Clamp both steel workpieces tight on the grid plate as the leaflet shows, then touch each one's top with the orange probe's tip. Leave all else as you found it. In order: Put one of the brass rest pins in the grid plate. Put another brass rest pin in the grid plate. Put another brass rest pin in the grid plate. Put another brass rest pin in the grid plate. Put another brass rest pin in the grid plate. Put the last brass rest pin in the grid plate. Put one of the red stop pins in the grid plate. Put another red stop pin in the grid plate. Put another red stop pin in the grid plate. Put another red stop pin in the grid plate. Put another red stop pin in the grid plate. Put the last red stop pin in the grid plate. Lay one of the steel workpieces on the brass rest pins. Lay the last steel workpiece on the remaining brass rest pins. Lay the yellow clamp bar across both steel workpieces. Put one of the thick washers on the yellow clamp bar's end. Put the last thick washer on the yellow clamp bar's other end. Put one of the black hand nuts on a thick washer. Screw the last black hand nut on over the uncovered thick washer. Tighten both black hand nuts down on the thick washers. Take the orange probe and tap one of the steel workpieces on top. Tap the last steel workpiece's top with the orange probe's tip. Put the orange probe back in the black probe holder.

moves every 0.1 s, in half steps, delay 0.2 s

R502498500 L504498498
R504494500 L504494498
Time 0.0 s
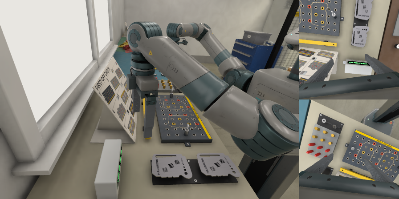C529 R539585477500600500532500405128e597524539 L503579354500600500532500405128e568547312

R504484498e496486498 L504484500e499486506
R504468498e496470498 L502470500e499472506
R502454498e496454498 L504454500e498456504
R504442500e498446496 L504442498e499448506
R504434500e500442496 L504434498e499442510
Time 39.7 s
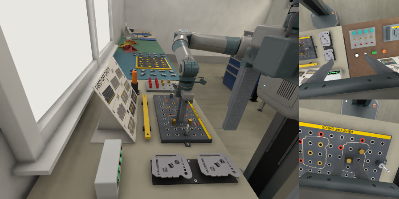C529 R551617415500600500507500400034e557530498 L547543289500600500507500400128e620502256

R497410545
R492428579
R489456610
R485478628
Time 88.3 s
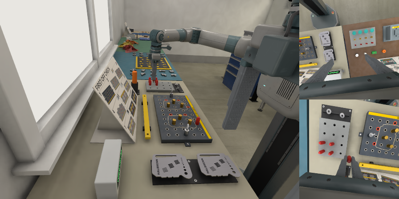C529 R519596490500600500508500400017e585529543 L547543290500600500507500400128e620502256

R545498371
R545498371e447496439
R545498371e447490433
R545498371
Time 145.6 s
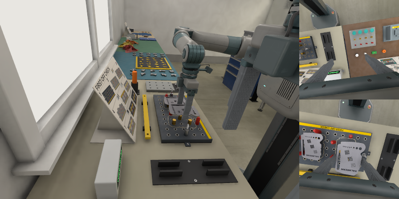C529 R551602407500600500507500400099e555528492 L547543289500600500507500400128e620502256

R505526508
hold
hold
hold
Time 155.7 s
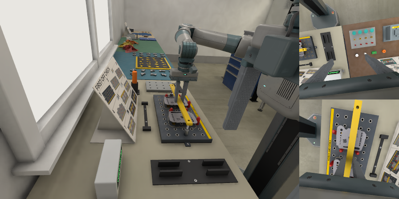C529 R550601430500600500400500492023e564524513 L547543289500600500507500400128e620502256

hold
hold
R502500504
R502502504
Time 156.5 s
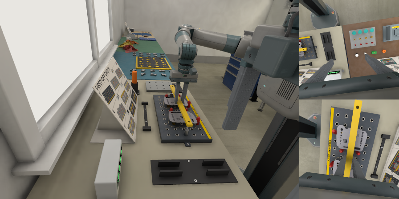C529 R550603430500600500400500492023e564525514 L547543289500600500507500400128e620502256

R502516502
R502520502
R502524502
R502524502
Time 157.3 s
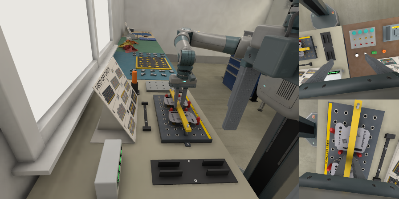C529 R550611430500600500400500492023e563530513 L547543289500600500507500400128e620502256

hold
hold
R502502502500500500511
hold
hold
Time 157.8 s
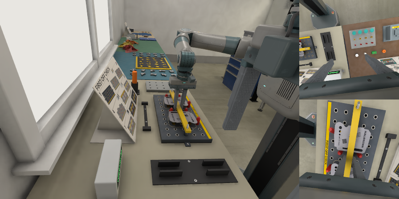C529 R551611430500600500400500492032e563531513 L547543289500600500507500400128e620502256

hold
R502486502
R502468502
R502448502498498498500e504466504
R504438504496492496500
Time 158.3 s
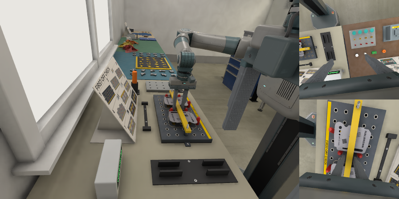C529 R551611430500600500400500492034e563530513 L547543289500600500507500400128e620502256

R506442515493484491505
R508456535489474487500
R508474561484468484500
R511484587484464482500
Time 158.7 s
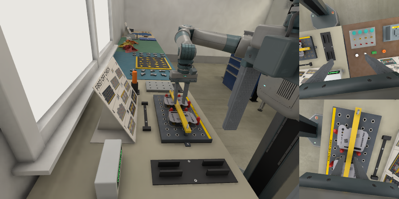C529 R551601431504600497401503486039e566525518 L547543289500600500507500400128e620502256

R513492601484464480500
R515494601484464480500
R514496597484464480500
R514496593484462482500
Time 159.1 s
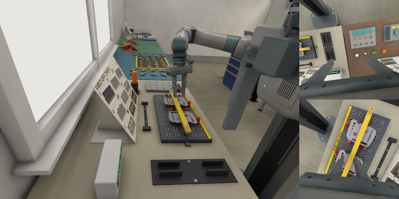C529 R552598446516598489407512464039e576529534 L547543290500600500507500400128e620502256

R512498593484462482500e543516546
R512498595484462482500e538512538
R512496595484462480500
R512496595484462480500
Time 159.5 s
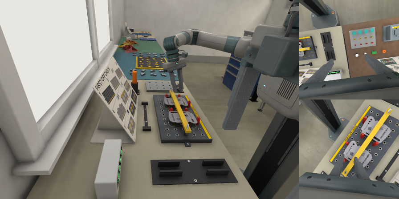C529 R554598463531594485420517443039e585532543 L547543289500600500507500400128e620502256

R512496595484462480500
R514496595484462482500
R514494595484462482500
R512494597484462482500e505504506
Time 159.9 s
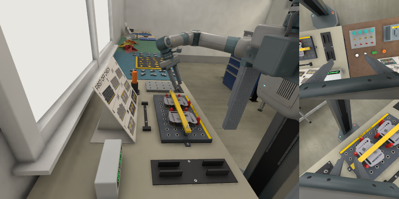C529 R556597480546587484438519424039e590535548 L547543290500600500507500400128e620502256

R512496595484462480500e498490498 Le494500503
R512498593484462480500e493480493
R511506585486462481500e487474487
R510516577486462481500e478476480
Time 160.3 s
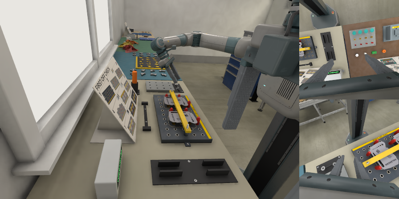C529 R558597497559579487459515410039e592535549 L547543290500600500507500400128e620502256

R509528563486460481500e465482470
R507540552484460482500e460490464
R508554537484460482500e455504458
R507566527486462483500e451524455
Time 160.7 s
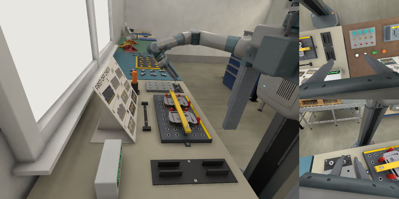C529 R559600511571570494483509402039e587531545 L547543290500600500507500400128e620502256

R506566515488468485500
R503560508493480491500
R502542504496490496500
hold
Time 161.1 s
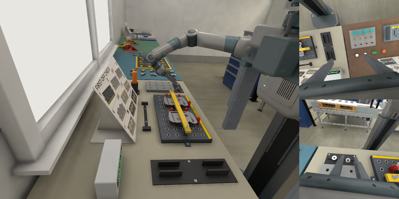C529 R560612515578562504505501400039e581536539 L546543290500600500507500400128e620502256

hold
hold
hold
hold
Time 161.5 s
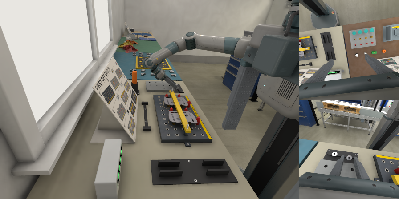C529 R560616516579561505507499400039e580538538 L547543290500600500507500400128e620502256

hold
hold
R502498498
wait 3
R512506501501500508500
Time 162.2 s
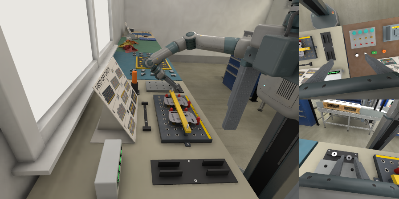C529 R560616515578562505507500400039e580538538 L547543290500600500507500400128e620502256

R520514500499500514500
R526518501
R526518501499500508500
R520514502
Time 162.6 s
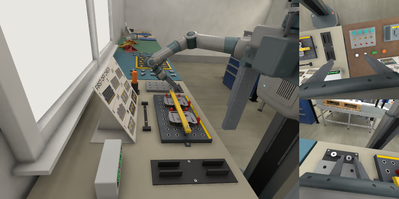C529 R562618515575566506507500400039e583537542 L547543290500600500507500400128e620502256

hold
hold
R502498500500500500461
hold
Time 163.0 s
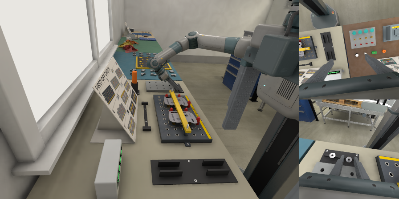C529 R565620515574567505507500400039e585537543 L547543290500600500507500400128e620502256

hold
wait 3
R502478500
R502456500500500504500
R500422496499500510500
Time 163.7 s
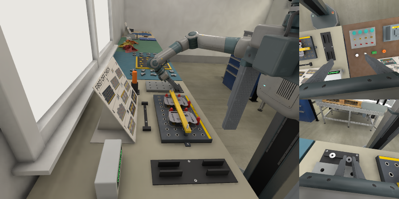C529 R565620515574567505507500400022e585537544 L547543290500600500507500400128e620502256

R499400488498500516500e529446523
R496394460498500520500e526440517
R495406430499500524500e513444505
R493438398499500524500
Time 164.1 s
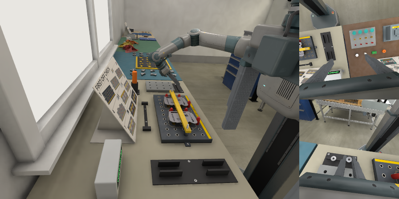C529 R564606514569573505508500400022e591529548 L547543290500600500507500400128e620502256

R491468378498500522500
R492490366496502521500
R492500364496502521500e451484453
R492502362496502521500e448482447
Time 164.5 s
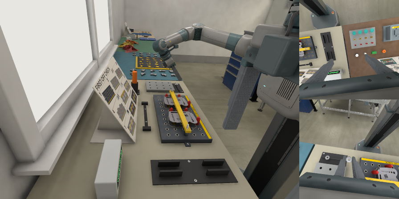C529 R563596496557582506508501400022e588523545 L547543290500600500507500400128e620503256

R492502362496500521500e446482441
R492502362496500521500e443486434
R492504362496500521500e442486428
R492504362496502521500e441484420
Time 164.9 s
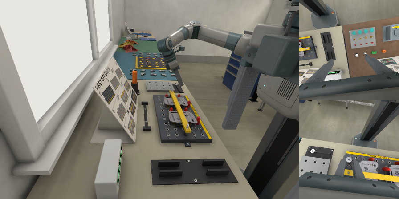C529 R561596472546589504508501400022e579519535 L547543290500600500507500400128e620502256

R492504362496502523500
R492502362496500523500
R492502362496500523500e445486399
R492502362496500521500e449482393
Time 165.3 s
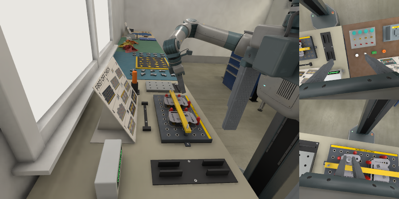C529 R559597448534594503507501400022e569516520 L547543289500600500507500400128e620502256

R490500362496500521500
R492500362496500521500
R490500364496500523500
R492502364496500523500e471484374
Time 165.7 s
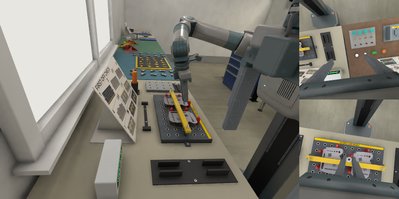C529 R557597423522597502508501400022e560513500 L547543289500600500507500400128e620502256

R492502366496500521500e477486376
R493506374496500519500e483490377
R492510388498500518500
R494518422498500516500
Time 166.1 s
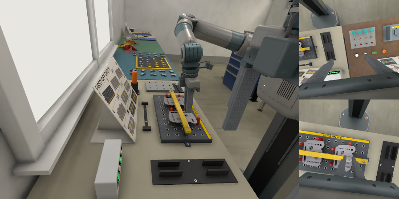C529 R556598399510599501508501400022e556510478 L547543289500600500507500400128e620502256

R496520458497500512500
R499516486
hold
R502502502498500502500
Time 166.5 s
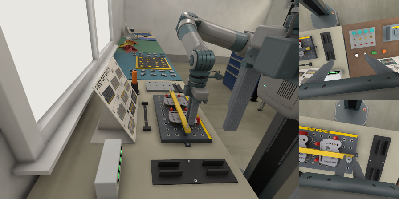C529 R555601385501600500508500400022e555510467 L547544289500600500507500400128e620502256

hold
hold
R500500502
R500502504
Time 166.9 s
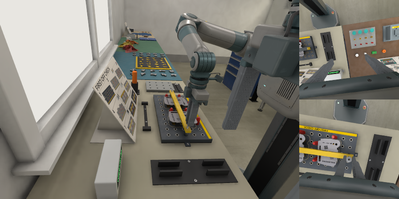C529 R555601385500600500508500400022e555510467 L547543289500600500507500400128e620502256

R500504504
R502506504
R502508504
R502510502
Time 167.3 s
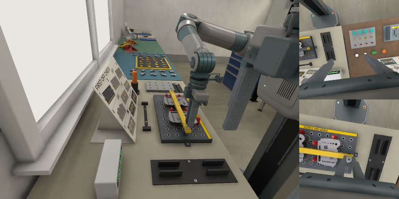C529 R554602385500600500508500400022e555511467 L547543289500600500507500400128e620502256

R502512502
R502516502
R502520502
R502522502
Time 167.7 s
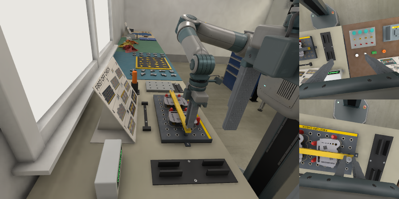C529 R554604385500600500508500400022e554513467 L547543289500600500507500400128e620502256

hold
R502506502
hold
hold
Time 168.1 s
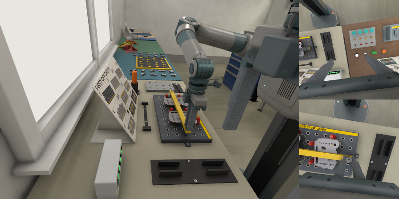C529 R554608385500600500508500400022e554514467 L547543289500600500507500400128e620502256

R502500502500500500517
hold
hold
hold
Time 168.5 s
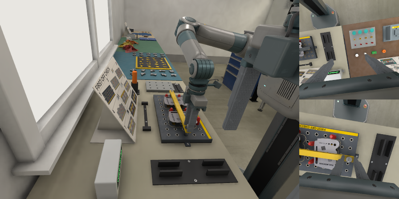C529 R554608385500600500508500400039e554514467 L547543289500600500507500400128e620502256

R502488502
R502468502
R502452522
R506446556
R508456594e515468589
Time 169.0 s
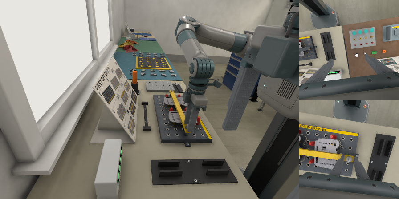C529 R554605385500600500508500400039e554512468 L547543289500600500507500400128e620502256

R511474620e520478613
R512488633e525490624
R512496637e531500627
R510498638e540502629
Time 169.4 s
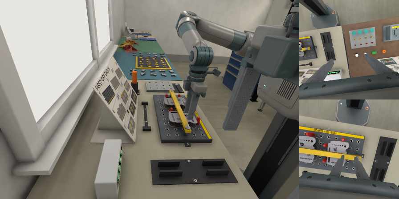C529 R555598402500600499508499400039e558507487 L547543289500600500507500400128e620502256

R510498636e546508628
R512500637e553510625
R512498637e561514622
R512498637e571512623
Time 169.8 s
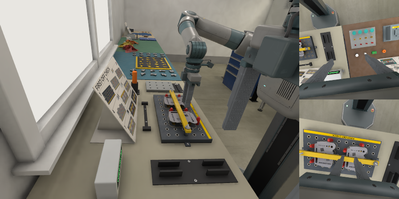C529 R557598426500600499508499400039e566508511 L547543289500600500507500400128e620502256

R512498637e579516618
R512498637e587520616
R512500637e592526609
R512498637e599526602
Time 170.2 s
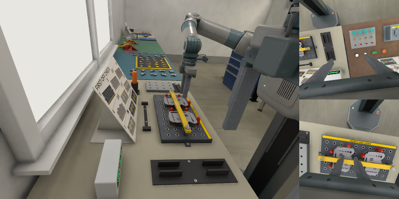C529 R559598450500600499508499400039e580511534 L547543289500600500507500400128e620502256

R512500635
R512500635
R510498636
R510498638
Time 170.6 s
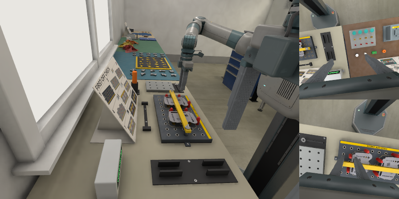C529 R560598474500600499508499400039e599516553 L547543290500600500507500400128e620502256

R512498637e607540559
R512498635e604534549
R510498636
R510504634
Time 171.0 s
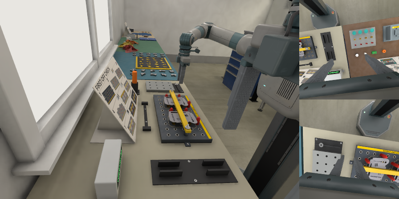C529 R562598499500600498508498400039e620524565 L547543290500600500507500400128e620502256

R510512634
R508536618
R508566594
R504580562
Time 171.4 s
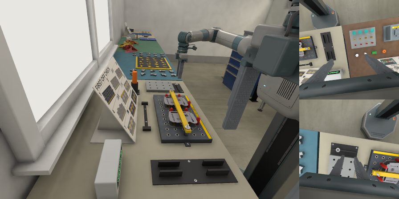C529 R563600522500600498508498400039e636532570 L547543290500600500507500400128e620502256

R503572532
R501548512
hold
hold
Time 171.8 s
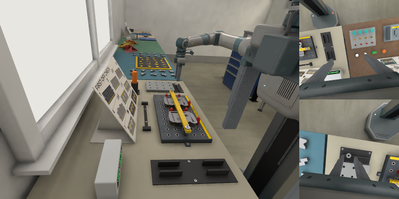C529 R564613533501600499508499400039e640535571 L547543290500600500507500400128e620502256

hold
hold
R502510498
R504520498
